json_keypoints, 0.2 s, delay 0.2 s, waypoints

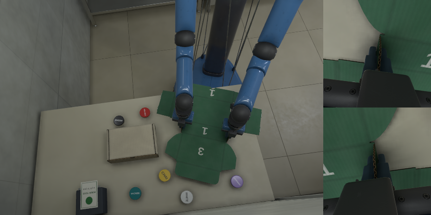R 596 -118 30, 12 1 -99, -1 -100 -1, 6. L 597 112 31, 11 -1 -99, -1 -100 1, 6. Base. Camera 975 -57 1159, -37 -15 -92, -24 97 -7
{"right": {"points": [582.1, -119.3, 149.6, 596.1, -105.1, 30.5, 595.9, -131.5, 30.2]}, "left": {"points": [583.3, 113.3, 150.1, 596.7, 99.1, 31.0, 596.9, 125.5, 30.8]}, "base": [0.0, 0.0, 0.000]}

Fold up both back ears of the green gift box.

{"right": {"points": [509.0, -117.4, 140.3, 575.5, -108.2, 40.3, 575.3, -128.2, 40.4]}, "left": {"points": [509.9, 111.8, 140.9, 576.2, 102.3, 40.8, 576.2, 122.3, 40.9]}, "base": [0.4, 0.0, 0.000]}
